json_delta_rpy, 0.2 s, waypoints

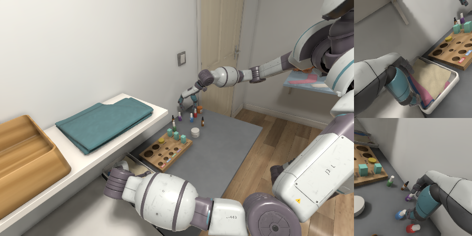R 731 -252 128, 5 1 -100, 99 10 5, 56, tips 22 20 153, 30 96 155, 6 96 155. L 885 377 95, 15 -14 -98, -71 67 -20, 74, tips 21 -10 153, 30 -105 155, 5 -105 154. Base. Camera 474 752 755, 27 -78 -57, -96 -27 -9

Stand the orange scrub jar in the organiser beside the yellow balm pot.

{"right": {"position": {"x": -20.2, "y": -46.3, "z": -4.0}, "rotation": {"roll": 0.0, "pitch": 0.0, "yaw": -1.5}, "grip": 0.49, "thumb": {"thumb_x": 0.0, "thumb_y": -2.0, "thumb_z": 0.0}, "index": {"index_x": 0.0, "index_y": 1.3, "index_z": 0.0}, "middle": {"middle_x": 0.0, "middle_y": 0.4, "middle_z": 0.0}}, "left": {"position": {"x": -0.2, "y": -0.8, "z": -0.1}, "rotation": {"roll": -0.1, "pitch": 0.0, "yaw": 0.8}, "grip": 0.63, "thumb": {"thumb_x": 0.0, "thumb_y": 0.2, "thumb_z": 0.0}, "index": {"index_x": 0.0, "index_y": -0.2, "index_z": 0.0}, "middle": {"middle_x": 0.0, "middle_y": -0.2, "middle_z": 0.0}}, "base": {"forward": 0.0, "left": -0.2, "turn_left": 0.0}}
